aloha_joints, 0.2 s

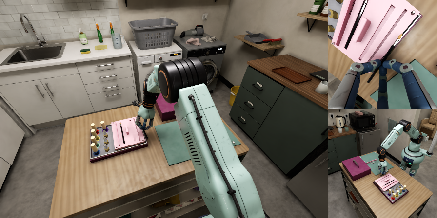R joints 13 46 81 20 52 73, 581 -71 79, 4 25 -97, -16 -96 -25, 3, tips 0 -12 146, 7 6 145, -6 6 145. Torso joints 313. Base. Head -34 41. Camera 39 162 724, 62 -42 -66, -57 -82 0
[0.228, 0.797, 1.412, 0.350, 0.904, 1.279, 0.02, 0.000, -0.012, 0.146, 0.007, 0.006, 0.145, -0.006, 0.006, 0.145, 0.313, 0.000, 0.000, 0.000, -0.601, 0.721]

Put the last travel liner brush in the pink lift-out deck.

[0.173, 0.843, 1.328, 0.374, 0.898, 1.413, 0.00, 0.000, -0.007, 0.144, 0.004, 0.002, 0.142, -0.004, 0.002, 0.143, 0.313, 0.000, 0.000, 0.000, -0.601, 0.722]
